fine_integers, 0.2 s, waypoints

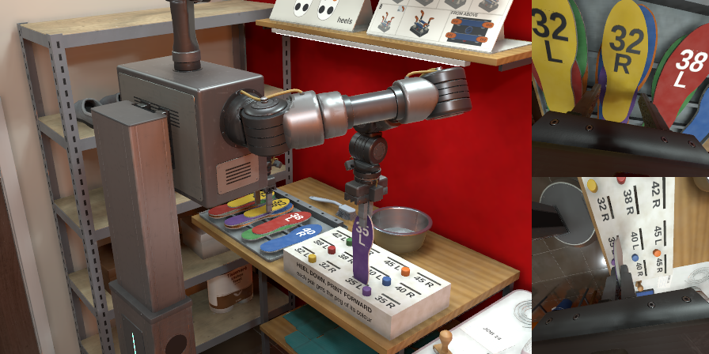R 402 -244 1000, -1 1 -100, 100 -7 -1, 4. L 551 361 796, 0 0 -100, -13 -99 0, 67. Base. Camera -682 -1155 1722, 59 71 -39, 76 -65 -4
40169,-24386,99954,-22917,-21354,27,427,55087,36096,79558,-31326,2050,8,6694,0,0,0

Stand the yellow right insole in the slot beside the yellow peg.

40085,-24373,99454,-22919,-21356,7,0,55126,36081,79034,-31323,2042,-17,6694,0,0,3
